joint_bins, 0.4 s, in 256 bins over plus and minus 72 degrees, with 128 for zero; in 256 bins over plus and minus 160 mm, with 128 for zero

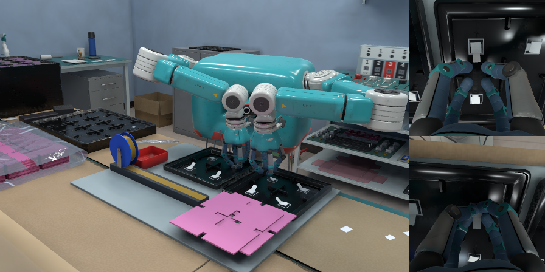R joints 110 14 -87 100 107 -70 64, 290 79 777, -14 2 -99, 77 63 -10, 8, tips 0 -4 122, 9 0 123, 0 18 124, -17 0 124. L joints 82 61 -65 120 103 -97 23, 362 206 809, -21 5 -98, -56 81 16, 22, tips 0 18 123, 18 0 123, 0 -17 123, -18 0 123. Torso joints 273. Base. Camera 1293 535 1219, -82 -48 -31, -51 86 2

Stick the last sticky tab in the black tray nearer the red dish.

128 128 128 128 128 128 128 46 128 112 129 142 128 130 128 136 129 119 128 130 128 128 128 128 128 128 128 44 128 128 128 128 128 128 128 128 128 128 128 128 128 128 128 128
